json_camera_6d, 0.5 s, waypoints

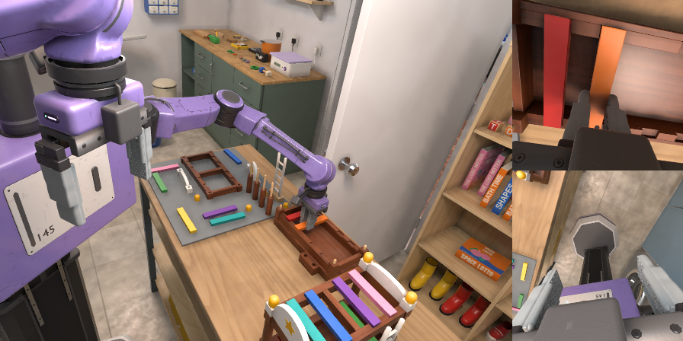R -174 21 399, -10 84 54, -43 45 -78, 94. L 167 172 1104, -10 84 54, 52 51 -69, 21. Base. Camera 793, 10 -84 -54
{"right": {"position": [-0.174, 0.021, 0.399], "rotation": [0.897, 0.308, -0.318, -0.432, 0.453, -0.780], "gripper": 0.094}, "left": {"position": [0.167, 0.172, 1.104], "rotation": [0.851, -0.212, 0.480, 0.516, 0.508, -0.690], "gripper": 0.021}, "base": [0.000, 0.000, 0.000]}

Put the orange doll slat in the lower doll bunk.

{"right": {"position": [-0.175, 0.020, 0.399], "rotation": [0.897, 0.308, -0.318, -0.432, 0.453, -0.780], "gripper": 0.094}, "left": {"position": [0.167, 0.173, 1.104], "rotation": [0.848, -0.211, 0.486, 0.520, 0.506, -0.688], "gripper": 0.036}, "base": [0.000, 0.000, 0.000]}
